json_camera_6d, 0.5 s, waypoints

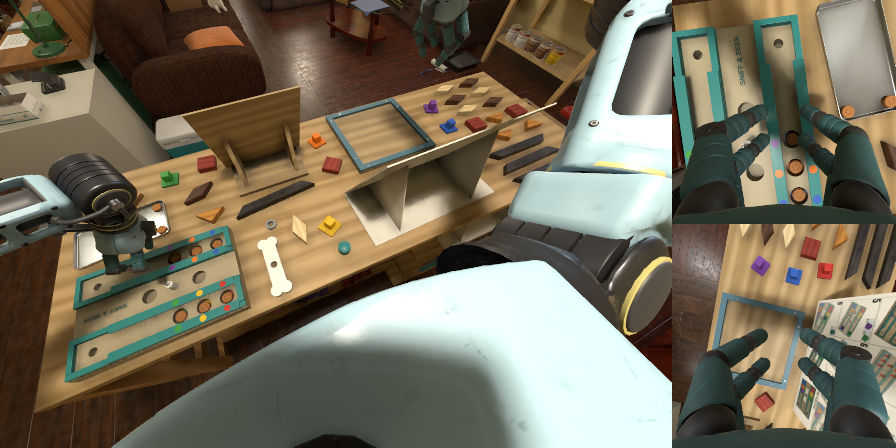R 239 -411 530, 27 26 93, 61 69 -38, 32, tips 19 -24 131, 19 24 131, -19 24 131, -19 -24 131. L -426 67 476, -41 54 74, -27 -84 47, 32, tips 19 24 131, 19 -24 131, -19 -24 131, -19 24 131. Base. Camera 558, 0 -48 -88
{"right": {"position": [0.239, -0.411, 0.530], "rotation": [0.742, -0.670, -0.023, 0.615, 0.693, -0.376], "gripper": 0.032, "thumb": [0.019, -0.024, 0.131], "index": [0.019, 0.024, 0.131], "middle": [-0.019, 0.024, 0.131], "ring": [-0.019, -0.024, 0.131]}, "left": {"position": [-0.426, 0.067, 0.476], "rotation": [-0.874, 0.006, -0.486, -0.269, -0.839, 0.473], "gripper": 0.032, "thumb": [0.019, 0.024, 0.131], "index": [0.019, -0.024, 0.131], "middle": [-0.019, -0.024, 0.131], "ring": [-0.019, 0.024, 0.131]}, "base": [0.000, 0.000, 0.000]}

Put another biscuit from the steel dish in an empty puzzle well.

{"right": {"position": [0.239, -0.411, 0.529], "rotation": [0.742, -0.670, -0.023, 0.615, 0.693, -0.376], "gripper": 0.033, "thumb": [0.019, -0.025, 0.131], "index": [0.019, 0.024, 0.131], "middle": [-0.019, 0.024, 0.131], "ring": [-0.019, -0.024, 0.131]}, "left": {"position": [-0.462, 0.013, 0.533], "rotation": [-0.768, -0.625, -0.141, 0.531, -0.744, 0.406], "gripper": 0.032, "thumb": [0.019, 0.024, 0.131], "index": [0.019, -0.024, 0.131], "middle": [-0.019, -0.024, 0.131], "ring": [-0.019, 0.024, 0.131]}, "base": [0.000, 0.000, 0.000]}
